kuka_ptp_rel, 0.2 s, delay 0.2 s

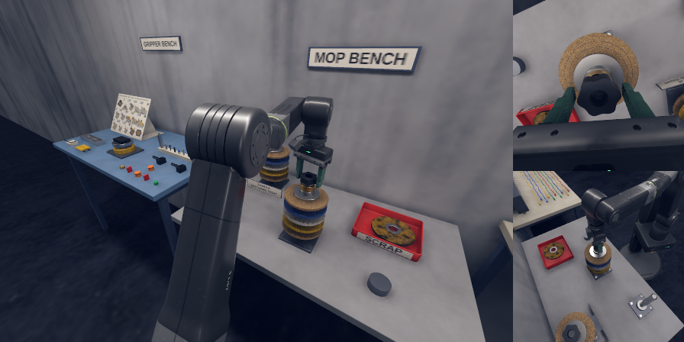R joints 61 38 49 0 93 22, 293 -546 258, 0 0 -100, 99 12 0, 67. Torso joints 346. Camera -96 -55 633, 71 -51 -50, -58 -81 0

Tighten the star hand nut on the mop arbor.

PTP_REL {A1 0.03, A2 0.07, A3 -0.02, A4 -0.06, A5 0.02, A6 -24.70}
